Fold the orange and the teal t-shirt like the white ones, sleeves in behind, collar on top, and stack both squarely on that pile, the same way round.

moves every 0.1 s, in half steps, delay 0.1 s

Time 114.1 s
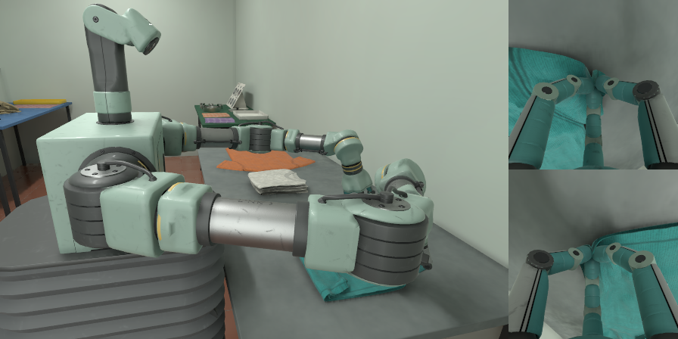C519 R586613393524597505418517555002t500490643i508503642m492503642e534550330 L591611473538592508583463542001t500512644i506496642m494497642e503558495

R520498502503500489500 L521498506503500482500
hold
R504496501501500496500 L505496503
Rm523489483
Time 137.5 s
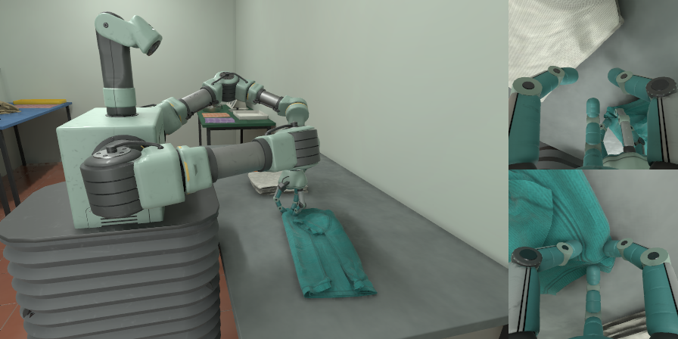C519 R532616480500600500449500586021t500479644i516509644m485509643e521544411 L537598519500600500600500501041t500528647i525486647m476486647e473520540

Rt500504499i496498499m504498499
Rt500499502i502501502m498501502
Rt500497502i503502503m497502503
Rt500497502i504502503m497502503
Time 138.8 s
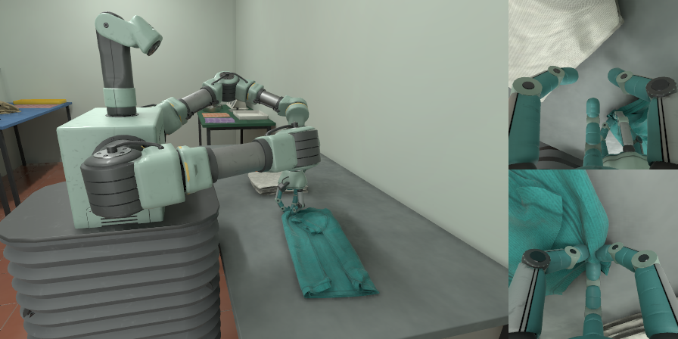C519 R532617480500600500449500586005t500488643i509505643m491504643e521544411 L537598519500600500600500501041t500528647i525486647m476486647e473520540

Rt500507497i490495495m510495495
Rt500513494i484491490m517491490
Rt500516491i479488485m521489485
Rt500518490i477487483m523488483
Ri476487482m523488482
hold
Rt500518489m523487482
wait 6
R497498497506502494500 L501498497
R497496497515502487500 L503498497
R496494495521502481500 L507498496
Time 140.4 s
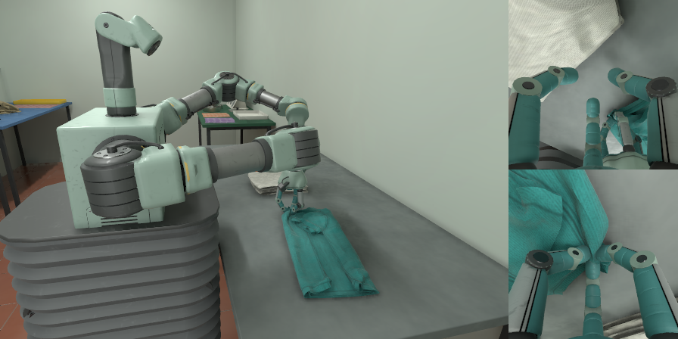C519 R532617480500600500449500586003t500489643i509505643m492504643e522544410 L537598519500600500600500501041t500528647i525486647m476486647e473520540

R496494495523502480500 L508496493
R494492496523504480500 L512496490
R495490497523504480500 L514496485
R495490497523504480500 L519498479
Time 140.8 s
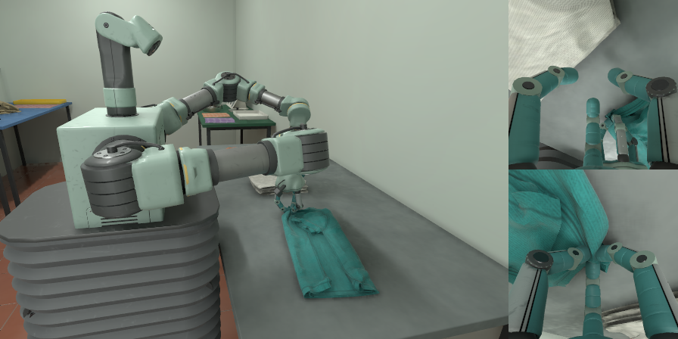C519 R532616479511599512450495587003t500489643i509505643m492504643e525544403 L539598519500600500600500501041t500528647i525486647m476486647e474520539

R495490497523502480500 L521498474
R496492495523504480500 L524502463
R494494496522502483500 L527504454
R496496495517502486500 L531508440
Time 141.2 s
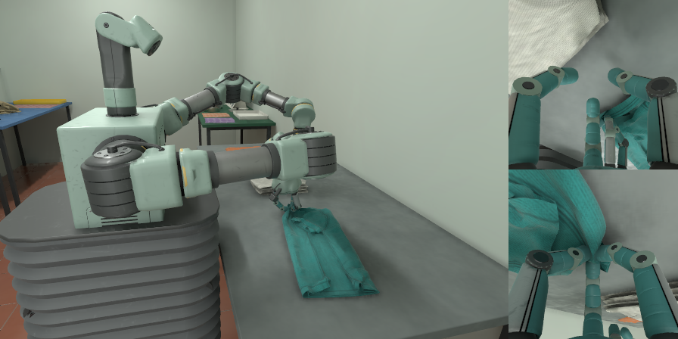C519 R531615480523594525451489586003t500489643i509505643m492504643e527544397 L543598515500600500600500501041t500528647i525486647m476486647e478520536

L532512429
L535516419
L533518414
L531520414
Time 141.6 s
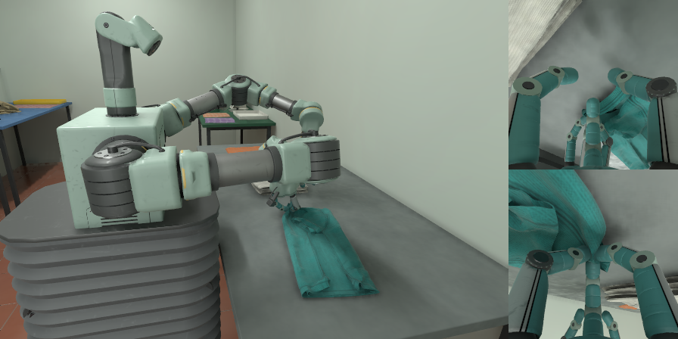C519 R531614480529591531451486586003t500489643i509505643m492504643e528545394 L548600504500600500600500501041t500528647i525486647m476486647e485522529

L529518415
L526516423
L522514430
L518512439
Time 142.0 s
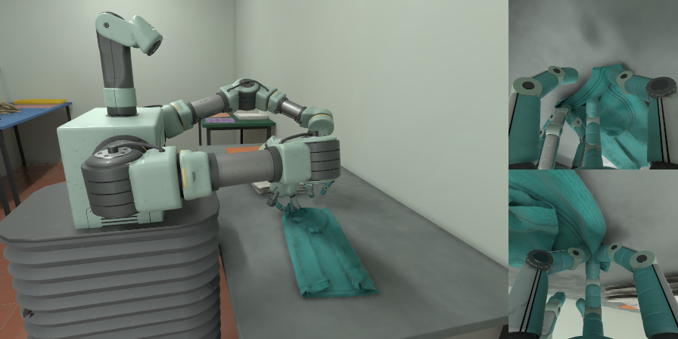C519 R531614480528591531451486586003t500489643i509505643m492504643e528545394 L554604491500600500600500501041t500528647i525486647m476486647e492525520

L515512447
L509506463
L504502480
hold
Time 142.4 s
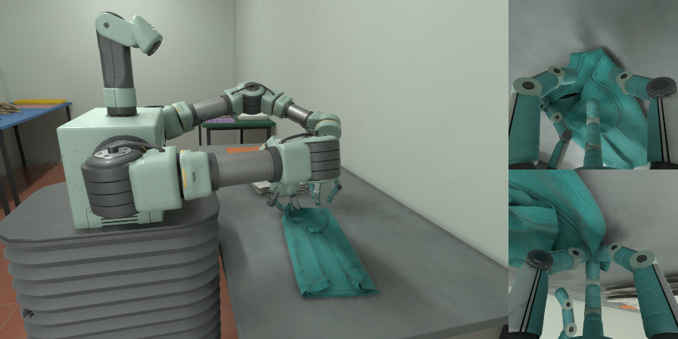C519 R531614480528591531451486586003t500489643i509505643m492504643e528545394 L557606482500600500600500501041t500528647i525486647m476486647e496527513

hold
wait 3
L496498499
R499496496
L496496499
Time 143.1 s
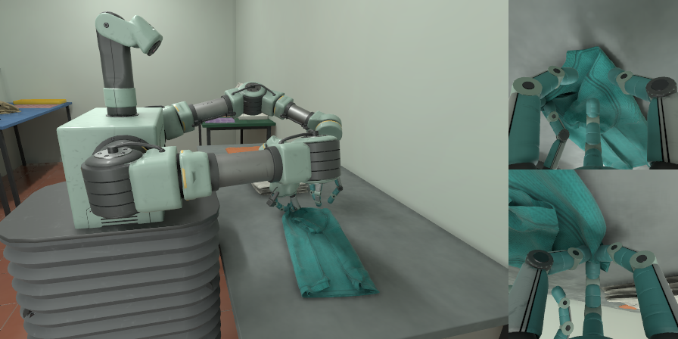C519 R531614480528591531451486586003t500489643i509505643m492504643e528545394 L557606481500600500600500501041t500528647i525486647m476486647e497527513

hold
hold
hold
R497498499 L497510497
R497500499 L495522497
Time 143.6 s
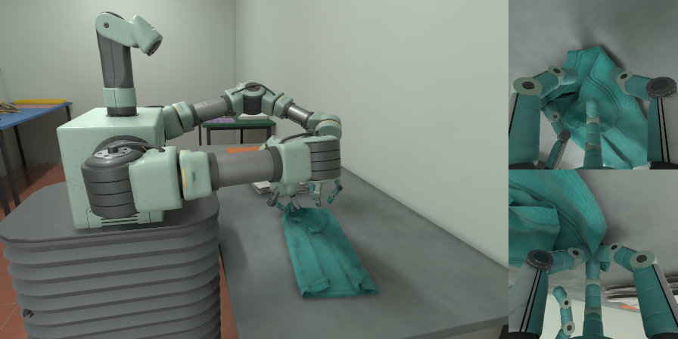C519 R531614479528591531451486586003t500489643i509505643m492504643e528545394 L557606481500600500600500501041t500528647i525486647m476486647e497527513

L495532497
R499502498 L495532497
L495528497
R499502498 L495526497
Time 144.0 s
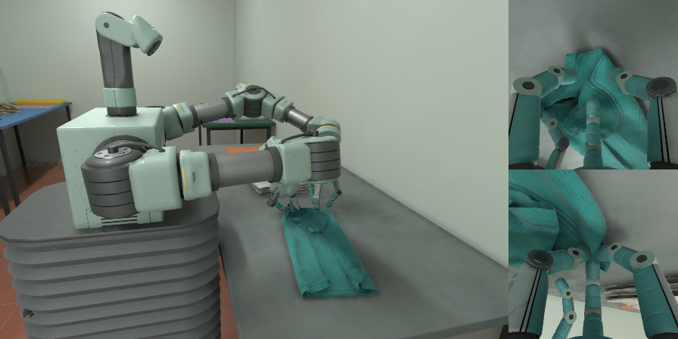C519 R531615479528591531451486586003t500489643i509505643m492504643e528545394 L557611481500600500600500501041t500528647i525486647m476486647e497530513

L497520497
R497500499 L497516499
L499512498
L497512499
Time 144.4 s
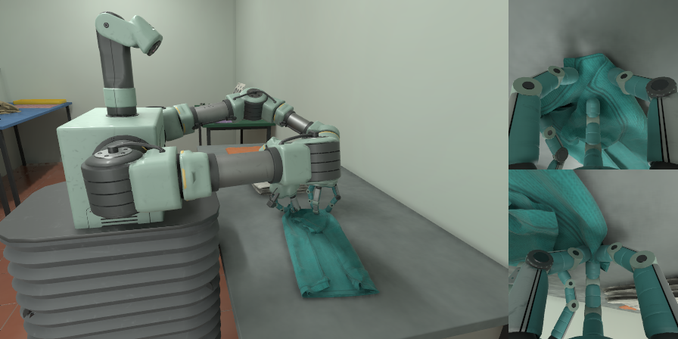C519 R531615479528591531451486586003t500489643i509505643m492504643e528545394 L556615481500600500600500501041t500528647i525486647m476486647e498532513

hold
hold
hold
Lt500497499i496502499m502502499
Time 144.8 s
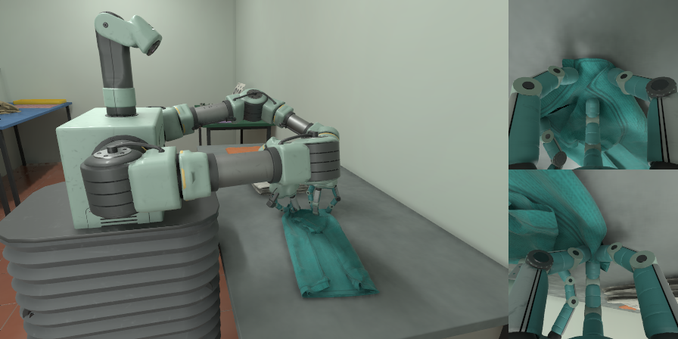C519 R531615479529591531451486586003t500489643i509505643m492504643e528546394 L556616481500600500600500501040t500528647i525486647m477485646e498533513

Lt500492497i490505496m508506497
R499498498 Lt500488495i485508493m514509494
Lt500489496i487508494m513508494
Lt500487495i484509492m516510492
Lt500491497i490506495m511507495
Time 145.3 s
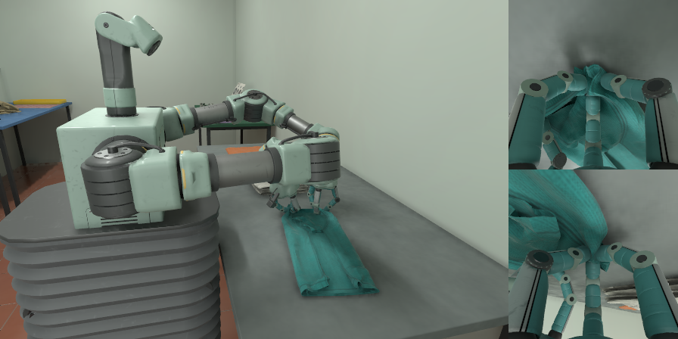C519 R531615479528591531451486586003t500489643i509505643m492504643e528546394 L556617481500600500600500501015t500517642i512493641m487492642e498534513

R499498498 Lt500490496i489506494m512507494
Lt500492498i491505496m510505496
Lt500490496i488507494m513507493
R499498498
Lt500486493i483510489m517510489
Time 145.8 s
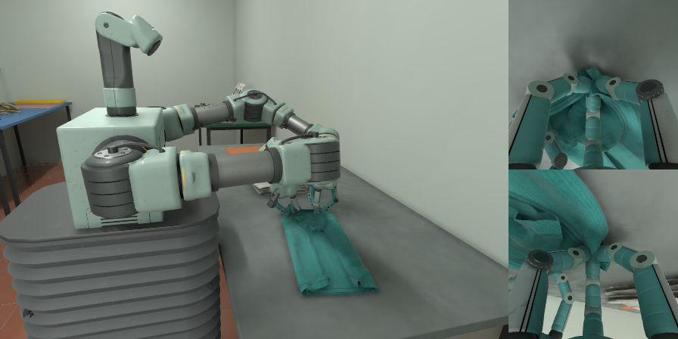C519 R532615479528591531451486586003t500489643i509505643m492504643e528546394 L556617481500600500600500501006t500512643i509495642m491495642e498534513

R502498499 Li484509489
Lt500484491i481511486m520511486
Lt500483490i480512485m521512485
Lt500482490
R499498498 Li479512485
hold
R501498497 Lm522513484
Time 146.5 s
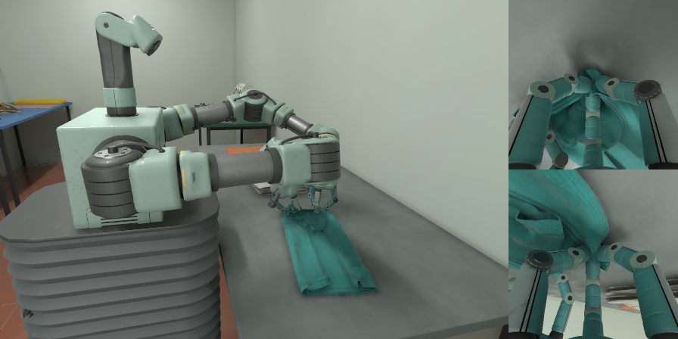C519 R532615479528591531451486586003t500489643i509505643m492504643e528546394 L556617481500600500600500501005t500511643i508495642m491495642e498534513

Lt500482489i479513484
R502498499
hold
R502498499
hold
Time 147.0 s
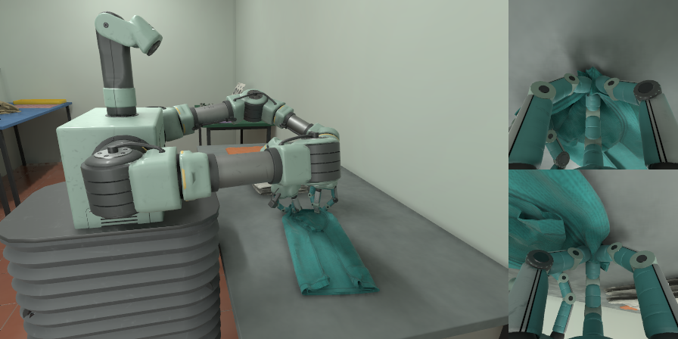C519 R532615479528591531451486586003t500489643i509505643m492504643e528546394 L556617481500600500600500501005t500511643i508495642m492495642e498533513

R502496499
hold
hold
R499498498
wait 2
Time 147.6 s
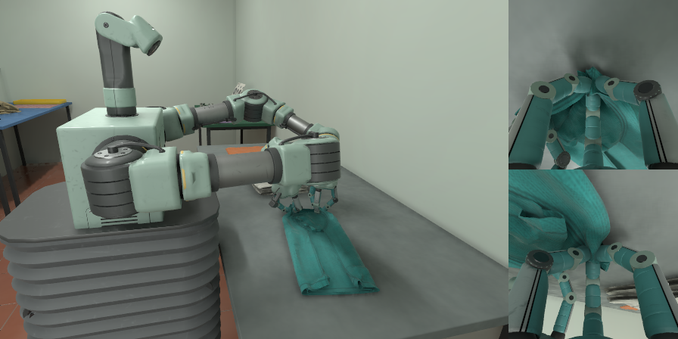C519 R533615480528591531451486586003t500489643i509505643m492504643e528546394 L556617481500600500600500501005t500511643i508495642m492495642e498533513

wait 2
R499494498 L497496499
R497492499 L497492499503500501500
R497488499 L499486496504500501500
R497486499 L499484496
R497482497 L499480496504500501500t500481489i478513483m522513483
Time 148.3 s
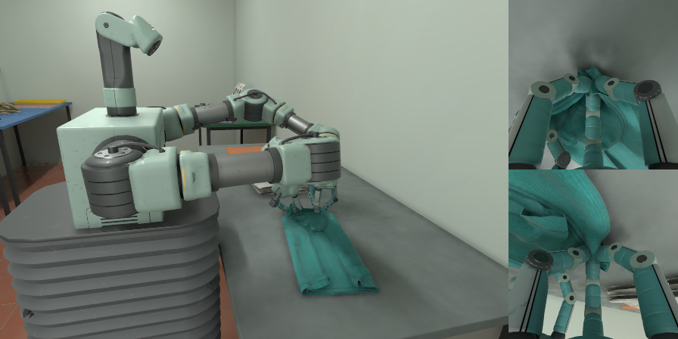C519 R533615480528591531451486586003t500489643i509505643m492504643e528545394 L556616481499600501600501501005t500511643i508495642m492495642e498533513

R497480497 L499478496504500501500
R497478497 L499474496504500501500
R497476497 L499470496504500501500
R496472495 L499468496504500501500
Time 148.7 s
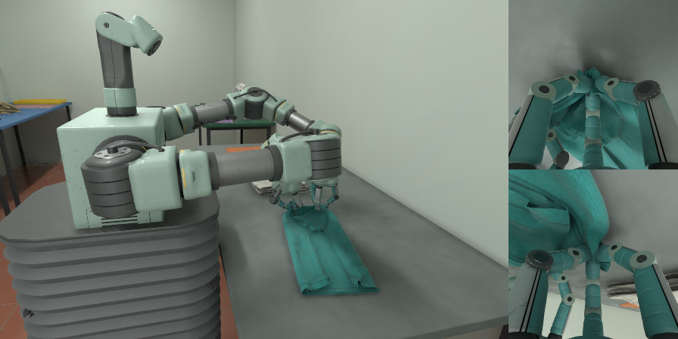C519 R533612479528591531451486586003t500489643i509505643m492504643e528544394 L556613480499600503600501501005t500511644i508495642m492495643e498531511

R496468495e499474496 L500464494504500501500
R496464495e499474496 L499460492504500501500
R496460495 L499454492504500501500
R496456493 L497452490504500501500
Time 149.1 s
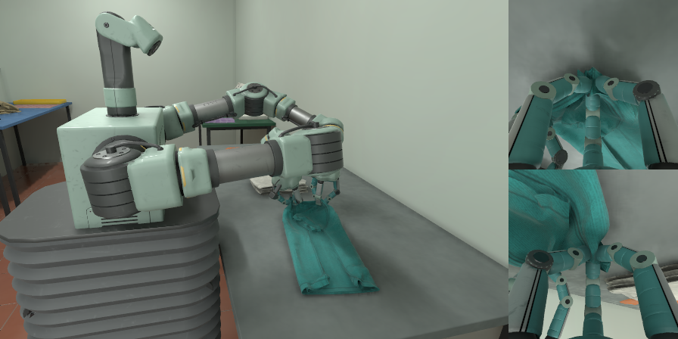C519 R533607479528591531451486586003t500489643i509505643m492504643e528540393 L557608480499600506600501501005t500511644i508495642m492495643e498527509

R498454492 L499450490504500501500
R497450490 L498448488504500501500
R498446488 L498446488504500501500
R498446486 L498444488504500501500
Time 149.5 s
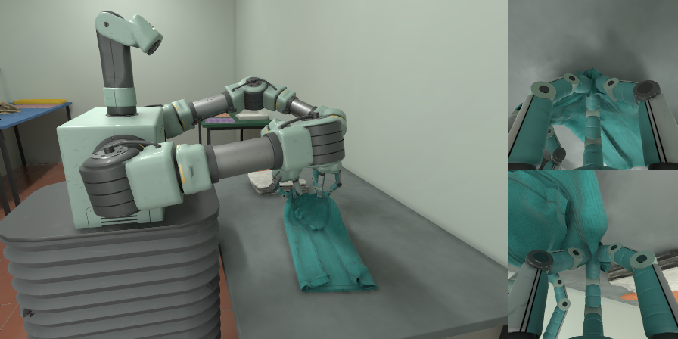C519 R532600478528591531451486586003t500489643i509505643m492504643e528535392 L557600479498600508600502501005t500511644i508495642m492495643e498522507

R498444486 L498446488504500501500
R498446488 L500446485504498501500
R498448488 L500448485504500501500
R498450488 L498450486504500501500
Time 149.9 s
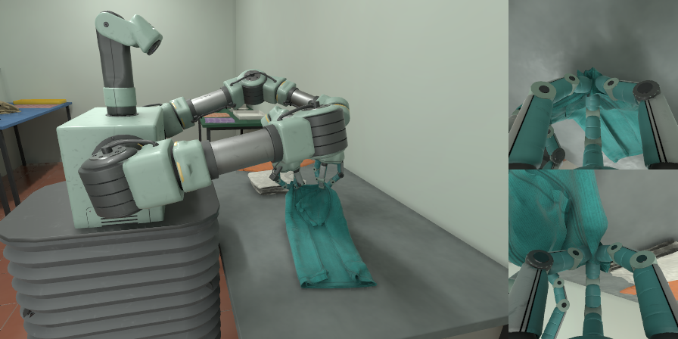C519 R532592476529591531451486586003t500489643i509505643m492504643e527529389 L557591477498599511600502501005t500511644i508495642m492495643e497517503

R498452488 L498454488504500501500
R498456488 L498458488504500501500
R498460488 L498462488504500501500
R499464490 L497466490504500501500
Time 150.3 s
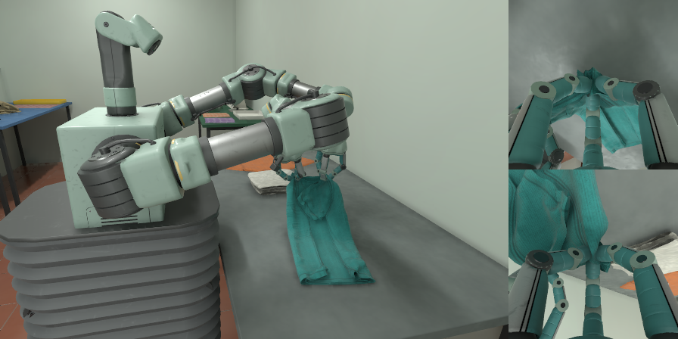C519 R532584474528591531451486586003t500489643i509505643m492504643e527524387 L557584475497599513600502501005t500511644i508495642m492495643e497513499

R499466490 L497468490504500501500
R499470492 L497470490504500501500
R499472492 L498474492504500501500
R498480494 L496482495
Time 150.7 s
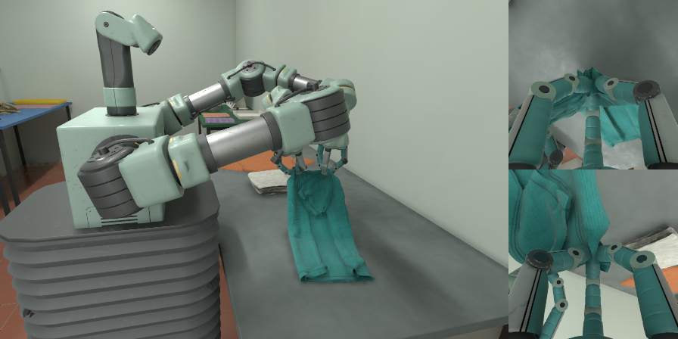C519 R533579473528591531451486586003t500489643i509505643m492504643e526521385 L557579473497599515600503501005t500511644i508495642m492495643e496510496

L497490497503500501500
hold
hold
hold
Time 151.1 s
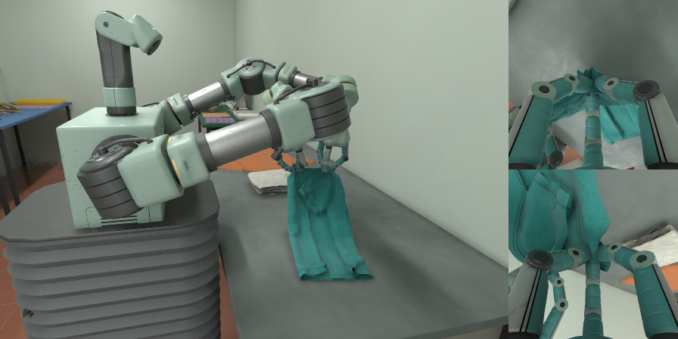C519 R533576472528591531451486586003t500489643i509505643m493504643e526520385 L557577473496598517600504501005t500511644i508495642m492495643e496509494

hold
hold
hold
R496498501
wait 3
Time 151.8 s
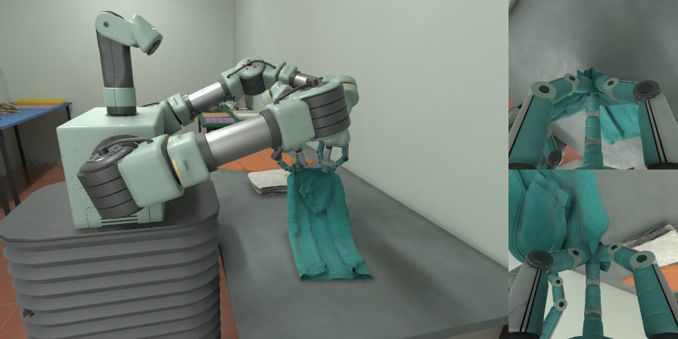C519 R532576472528591531451486586003t500489643i509505643m492504643e526520385 L557577473496598517600504501005t500511644i508495642m492495643e496509494

hold
R497496522 L495496525
R496496545 L494496548497500499500
R495496564 L494494567
R494496567 L494496567
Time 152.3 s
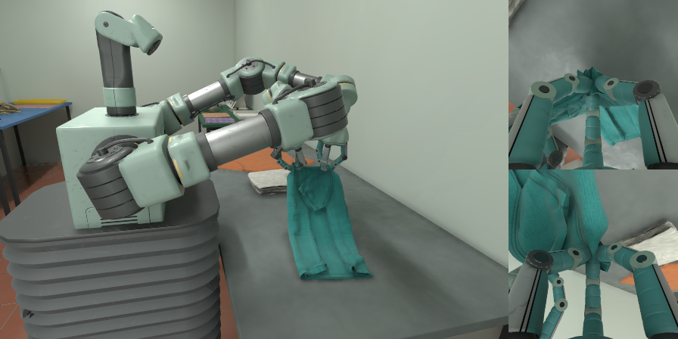C519 R532576476528591531451486586003t500489643i509505643m492504643e525520388 L557576477496599517600503501005t500511644i508495642m492495643e496509496

R496496558 L494496561
R495494550 L495496550498500501500
R496496541 L496494541
R496496535 L496494535
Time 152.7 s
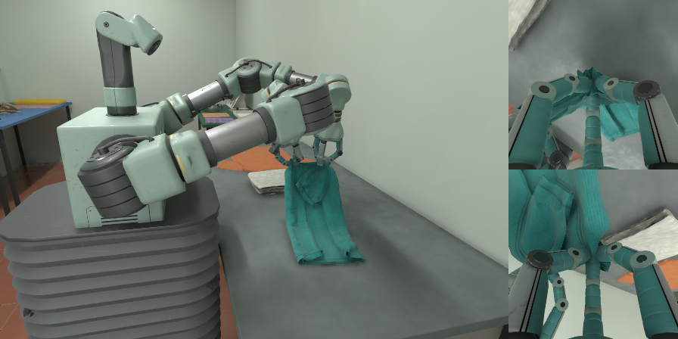C519 R532576487528591531451486586003t500489643i509505643m492504643e522520398 L557576487497599515600503501005t500511644i508495642m492495643e493509504

R497496528 L495496531499500498500
R497496522 L495496525
R497496516 L497498516497500499500
R497496509 L499496509
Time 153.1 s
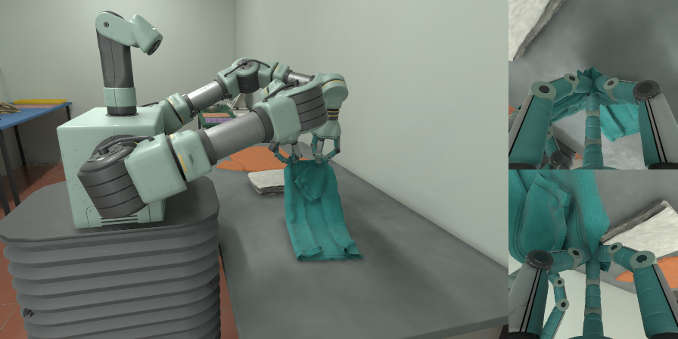C519 R532576492528591531451486586003t500489643i509505643m492504643e520521403 L556576493497599515600503501005t500511644i508495642m492495643e492509507

R498496501
R498496494 L498496494
R498496488497500499500 L496498489
R498496482 L498498480
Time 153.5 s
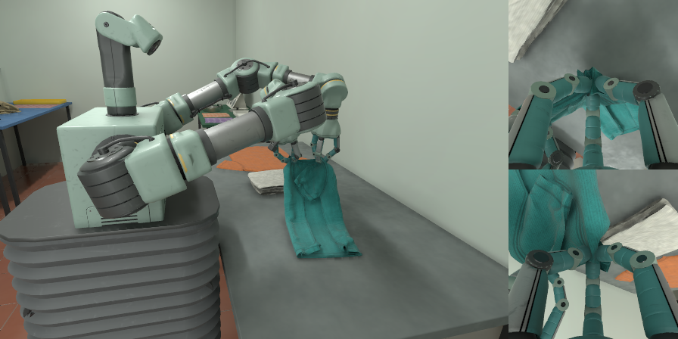C519 R532576492528591531451486586003t500489643i509505643m492504643e520521404 L557576494497599514600503501005t500511644i508495642m492495643e491509508

R498498475 L498498475
R498498469497500499500 L498498469
R500498462 L499498463
R501498456497502499500 L500498454
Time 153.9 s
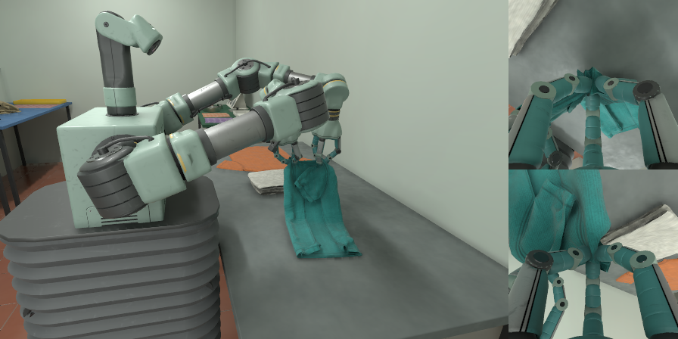C519 R532576489529591529451488586003t500489643i509505643m492504643e521520402 L557576490497599514600503501005t500511644i508495642m492495643e492509507

R498498448497502499500e510488459 L500498448
R498498442 L500498441
R498498435497500499500 L500498435
R500498429497500499500 L501498430
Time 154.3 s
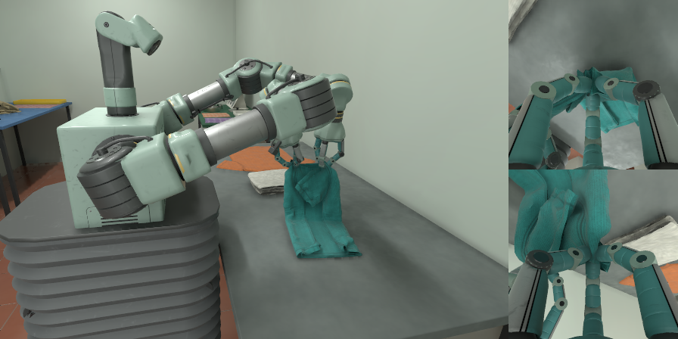C519 R532576481530591528451489587003t500489643i509505643m492504643e522518396 L557576481497599514600503501005t500511644i508495642m492495643e494509502

R500498422 L501498424
R500498422497500499500 L500498422
R500498441 L500498441
L498498467
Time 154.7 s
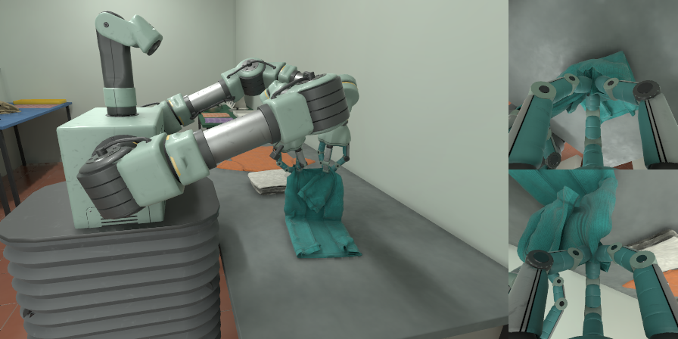C519 R532576468531591527451491587003t500489643i509505643m492504643e525517385 L557576469497599514600503501005t500511644i508495642m492495643e496509495

R497498490498500501500
hold
hold
hold
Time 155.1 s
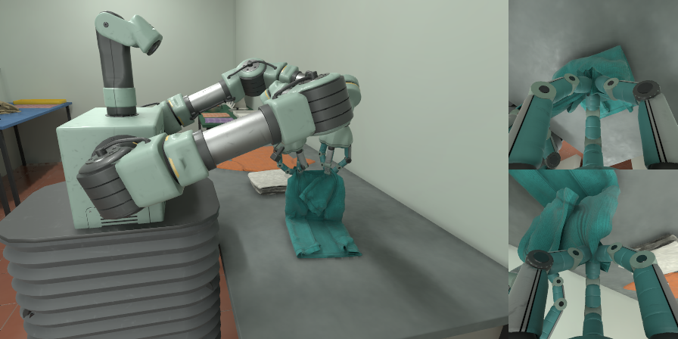C519 R532576466531592526451491587003t500489643i509505643m492504643e525517381 L558576467497599514600503501005t500511644i508495642m492495643e497510492

hold
hold
hold
hold
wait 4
